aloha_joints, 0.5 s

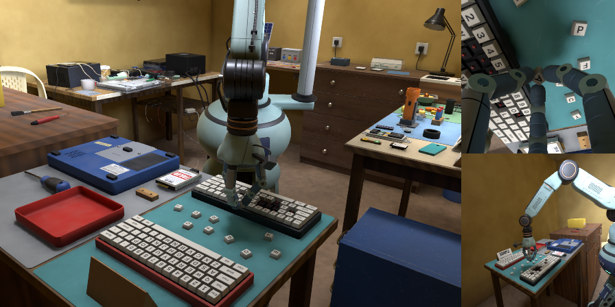R joints 6 38 94 1 41 82, 520 -60 883, 0 0 -100, 3 -100 0, 13, tips 0 -13 146, 13 7 147, -13 7 146. Torso joints 286. Base. Camera 1238 -121 1257, -93 5 -35, 5 100 3
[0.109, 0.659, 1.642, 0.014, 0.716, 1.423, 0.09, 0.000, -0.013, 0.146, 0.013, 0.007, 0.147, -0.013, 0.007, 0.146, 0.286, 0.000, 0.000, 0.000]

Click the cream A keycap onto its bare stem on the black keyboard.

[-0.056, 0.642, 1.687, -0.014, 0.685, 0.744, 0.00, 0.000, -0.010, 0.145, 0.007, 0.006, 0.145, -0.008, 0.004, 0.144, 0.286, 0.000, 0.000, 0.000]
